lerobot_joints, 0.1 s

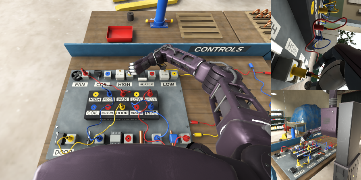R joints 60 26 -82 61 -38 62 19, 517 25 84, 38 73 -56, -84 53 12, 16, tips 12 20 105, 13 60 105, 5 36 61, -8 35 53, -18 33 47. Torso joints 728. Base. Head 0 62. Camera 116 -1 609, 47 0 -88, 0 -100 0
{"j1.pos": 59.5, "j2.pos": 26.1, "j3.pos": -81.7, "j4.pos": 61.1, "j5.pos": -38.1, "j6.pos": 61.8, "j7.pos": 18.8, "grip.pos": 19, "thumb_x.pos": 11.9, "thumb_y.pos": 19.8, "thumb_z.pos": 104.5, "index_x.pos": 12.7, "index_y.pos": 59.7, "index_z.pos": 105.1, "middle_x.pos": 5.4, "middle_y.pos": 36.4, "middle_z.pos": 60.9, "ring_x.pos": -8.2, "ring_y.pos": 34.6, "ring_z.pos": 53.2, "little_x.pos": -18.2, "little_y.pos": 32.9, "little_z.pos": 47.4, "t1.pos": 727.6, "forward.pos": 0.0, "left.pos": 0.0, "turn_left.pos": 0.0, "pan.pos": 0.0, "tilt.pos": 62.1}

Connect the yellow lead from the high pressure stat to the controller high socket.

{"j1.pos": 61.6, "j2.pos": 31.7, "j3.pos": -81.6, "j4.pos": 69.6, "j5.pos": -38.0, "j6.pos": 60.1, "j7.pos": 23.2, "grip.pos": 19, "thumb_x.pos": 11.9, "thumb_y.pos": 20.6, "thumb_z.pos": 104.4, "index_x.pos": 12.1, "index_y.pos": 59.2, "index_z.pos": 105.5, "middle_x.pos": 5.4, "middle_y.pos": 36.6, "middle_z.pos": 61.6, "ring_x.pos": -8.2, "ring_y.pos": 34.6, "ring_z.pos": 55.2, "little_x.pos": -17.4, "little_y.pos": 33.0, "little_z.pos": 48.0, "t1.pos": 727.7, "forward.pos": 0.0, "left.pos": 0.1, "turn_left.pos": 0.0, "pan.pos": 0.1, "tilt.pos": 62.0}
